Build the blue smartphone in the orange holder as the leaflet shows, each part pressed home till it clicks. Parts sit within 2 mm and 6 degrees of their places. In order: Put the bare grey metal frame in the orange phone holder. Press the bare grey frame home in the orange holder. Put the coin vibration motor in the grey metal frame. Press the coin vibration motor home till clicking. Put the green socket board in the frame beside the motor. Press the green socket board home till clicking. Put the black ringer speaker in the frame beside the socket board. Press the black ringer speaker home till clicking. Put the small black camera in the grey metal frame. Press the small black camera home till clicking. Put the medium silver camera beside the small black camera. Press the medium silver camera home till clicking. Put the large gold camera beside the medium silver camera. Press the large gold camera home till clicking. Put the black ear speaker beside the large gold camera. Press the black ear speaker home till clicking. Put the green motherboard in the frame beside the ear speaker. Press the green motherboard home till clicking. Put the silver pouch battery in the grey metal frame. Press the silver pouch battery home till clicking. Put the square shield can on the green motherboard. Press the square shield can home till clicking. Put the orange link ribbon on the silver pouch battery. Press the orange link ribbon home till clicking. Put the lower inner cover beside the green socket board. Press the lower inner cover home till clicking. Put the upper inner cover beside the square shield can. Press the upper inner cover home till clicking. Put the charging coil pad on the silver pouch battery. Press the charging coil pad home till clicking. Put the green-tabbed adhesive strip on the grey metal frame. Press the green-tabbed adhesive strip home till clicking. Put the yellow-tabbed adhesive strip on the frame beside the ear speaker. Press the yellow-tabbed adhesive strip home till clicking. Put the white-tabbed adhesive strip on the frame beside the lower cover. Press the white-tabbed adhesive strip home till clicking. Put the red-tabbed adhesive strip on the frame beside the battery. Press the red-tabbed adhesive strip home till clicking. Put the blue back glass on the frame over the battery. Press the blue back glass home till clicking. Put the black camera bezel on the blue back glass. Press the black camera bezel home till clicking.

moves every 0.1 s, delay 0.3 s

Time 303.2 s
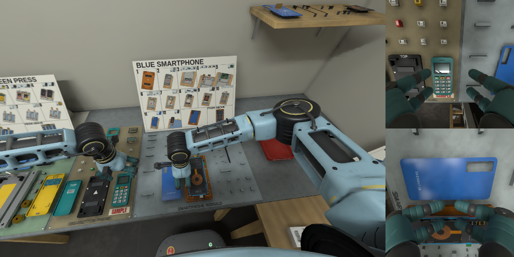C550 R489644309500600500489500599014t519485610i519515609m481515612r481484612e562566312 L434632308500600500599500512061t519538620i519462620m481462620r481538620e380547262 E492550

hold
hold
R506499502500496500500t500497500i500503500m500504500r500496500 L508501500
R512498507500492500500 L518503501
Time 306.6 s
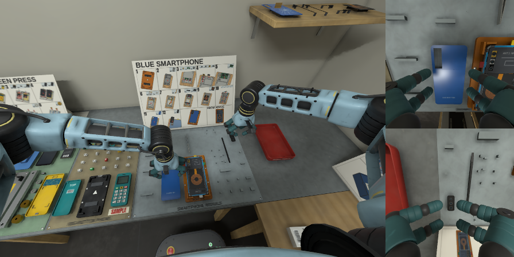C550 R551631354500600500401500486020t519482610i519518609m481518609r481481610e599553299 L476640312500600500599500512061t519538620i519462620m481462620r481538620e410553292 E492550

hold
L499505499
L499510499
L499515499
L499515499
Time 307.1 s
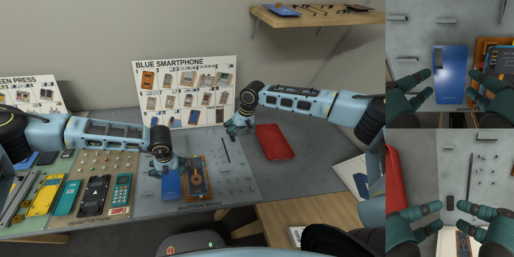C550 R551631354500600500401500486020t519482610i519518609m481518609r481481610e599553299 L476641312500600500599500512061t519538620i519462620m481462620r481538620e410553292 E492550

L499514499
R499499499 L499511498
L499507499
L499504499
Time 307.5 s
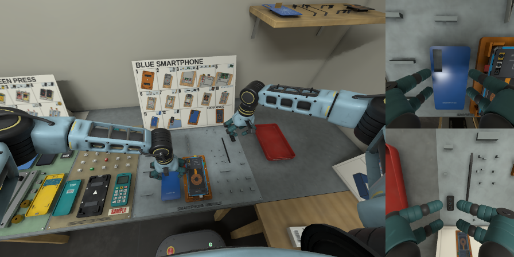C550 R551631354500600500401500486020t519482610i519518609m481518609r481481610e599553299 L476645312500600500599500512061t519538620i519462620m481462620r481538620e411556292 E492550

L499503499
hold
hold
Lt500492494i500508494m500508494r500492494
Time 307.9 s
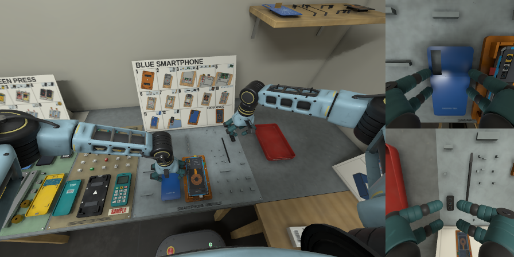C550 R550631354500600500401500486020t519482610i519518609m481518609r481481610e599553299 L476648312500600500599500512061t519538620i519462620m481462620r481538620e411557292 E492550

hold
Lt500492494i500508494m500508494r500492494
Lt500499500i500502500m500502500r500498500
Lt500496499i500506499m500506499r500494499
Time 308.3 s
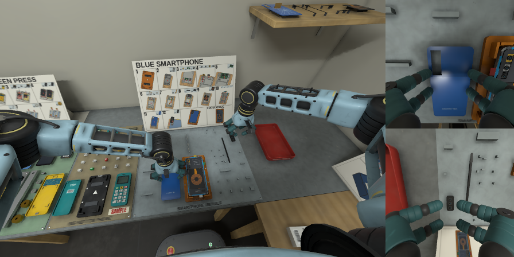C550 R550631354500600500401500486020t519482610i519518609m481518609r481481610e599554299 L476648313500600500599500512055t519535617i519464618m481465618r481535617e411557292 E492550

Lt500494499i500509498m500509498r500492498
L499501499
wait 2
L499498499
L500494499
L503486499
L510480500
L528479503
L546483505e537496514
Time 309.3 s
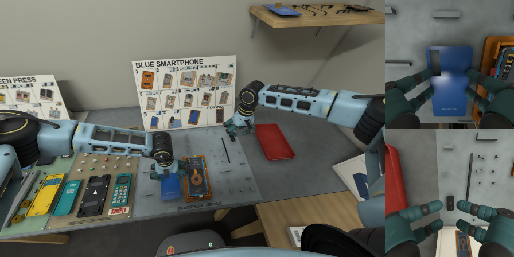C550 R550631354500600499401500486020t519482610i519518609m481518609r481481610e599553299 L476647312500600500599500512055t519535617i519464618m481465618r481535618e411557292 E492550

R500500499 L556489506e549500516
L555493505
L543499504
L531501502500500499500
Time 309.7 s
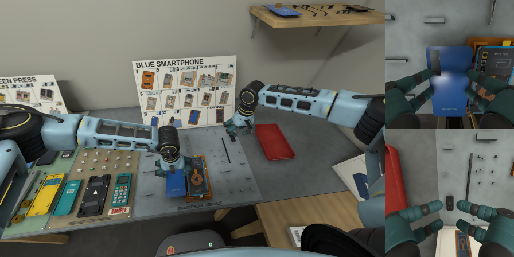C550 R551632354500600500401500486020t519482610i519518609m481518609r481481610e599554299 L486642314500600500599500512055t519535617i519464618m481465618r481535618e421556296 E492550

L517505501
L508506500
L502505500
hold
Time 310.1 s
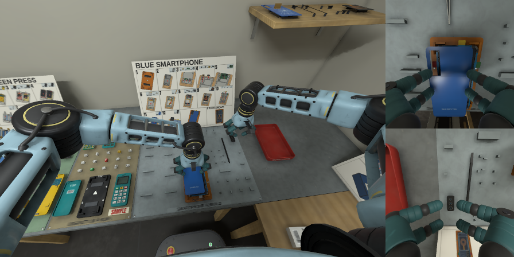C550 R550632354500600500401500486020t519482610i519518609m481518609r481481610e598554299 L500641315499600500599501512055t519535617i519464618m481465618r481535618e432558298 E492550

hold
hold
hold
hold
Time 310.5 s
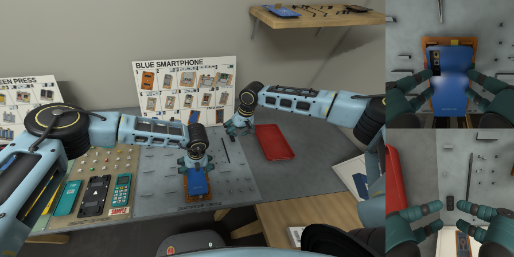C550 R550632354500600500401500486020t519482610i519518609m481518609r481481610e599554299 L502643315500600500599500512055t519535617i519464618m481465618r481535618e433559298 E492550

hold
L499501498501500500500
L499503498501501499500
L499504498
L499504499
L499502499501500500500
hold
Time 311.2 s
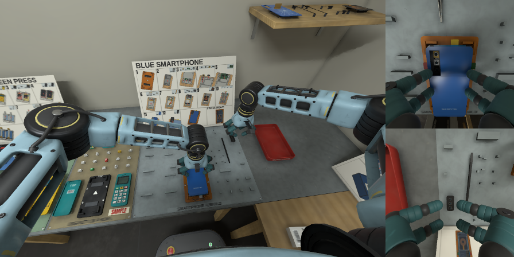C550 R550632354500600500401500486020t519482610i519518609m481518609r481481610e599554299 L502644315501600500599499511055t519535617i519464618m481465618r481535618e433559298 E492550

hold
hold
L499500499
hold
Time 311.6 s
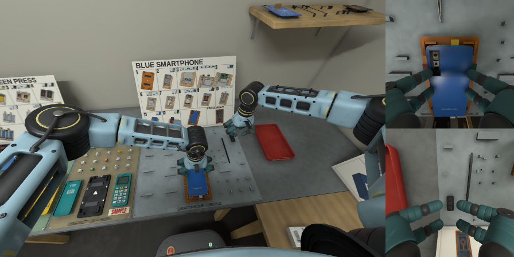C550 R550632354500600500401500486020t519482610i519518609m481518609r481481610e599554299 L502644315500600501599499511055t519535617i519464618m481465618r481535618e433559298 E492550

hold
hold
hold
L500500498
L500500498500501500500
hold
hold
L499500499
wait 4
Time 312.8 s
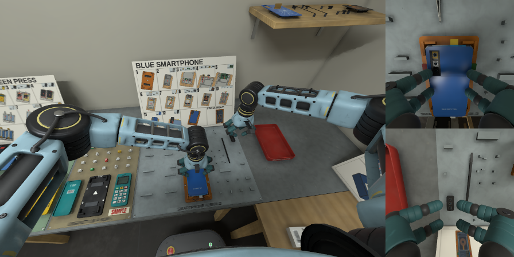C550 R550632354500600500401500486020t519482610i519518609m481518609r481481610e598554299 L502644315500600501599500510055t519535617i519464618m481465618r481535618e433559298 E492550

L499500499500499500500
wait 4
L499499499t500497499i500505499m500504499r500496499
L499498499t500501500i500501500m500501500r500501500
L499497499t500503503i500497503m500497503r500503503
hold
Lt500502502r500502502
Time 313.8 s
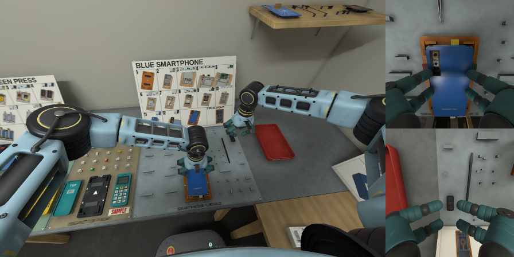C550 R550632354500600500401500486020t519482610i519518609m481518609r481481610e599554299 L502644315500600501599500511055t519535617i519464618m481465618r481535618e433559298 E492550

L499498499i500499500m500499500
L499496499
L499494499
L499494499
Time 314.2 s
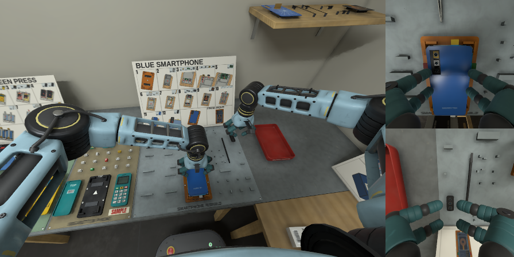C550 R550632354500600500401500486020t519482610i519518609m481518609r481481610e599554299 L502644315500600501599500511060t519538620i519462621m481462620r481538620e433559298 E492550

hold
hold
hold
L500500494t500493494i500510493m500509493r500491493
